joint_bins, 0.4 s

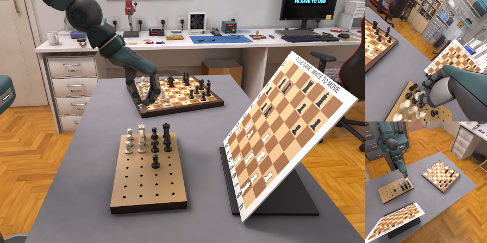R joints 0 14 121 8 0, 566 16 986, -1 0 -100, 100 1 -1, 5, tips 15 37 125, 24 57 126, 6 57 126. Torso joints 615. Camera 675 -660 1274, -1 89 -46, 100 1 0

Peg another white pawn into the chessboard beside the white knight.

92 141 110 133 127 0 128 128 128 128 128 128 128 128 128 128
